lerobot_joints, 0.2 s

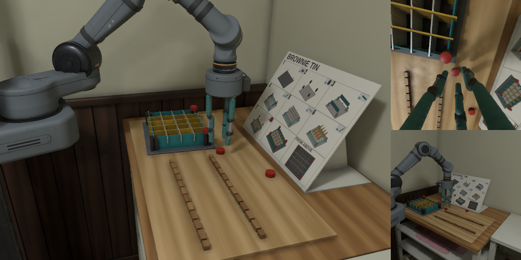R joints -20 58 39 94 -15 57 5, 525 -188 60, -1 1 -100, 84 54 0, 42. Torso joints 725. Base. Camera -9 -873 470, 50 77 -41, 84 -54 0
{"j1.pos": -20.3, "j2.pos": 57.7, "j3.pos": 38.6, "j4.pos": 93.5, "j5.pos": -14.9, "j6.pos": 56.7, "j7.pos": 4.9, "grip.pos": 33, "t1.pos": 725.4, "forward.pos": 0.0, "left.pos": 0.0, "turn_left.pos": 0.0}

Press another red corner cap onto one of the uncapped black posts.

{"j1.pos": -20.9, "j2.pos": 58.4, "j3.pos": 39.4, "j4.pos": 94.3, "j5.pos": -14.3, "j6.pos": 54.4, "j7.pos": 5.5, "grip.pos": 33, "t1.pos": 725.5, "forward.pos": 0.0, "left.pos": 0.0, "turn_left.pos": 0.0}
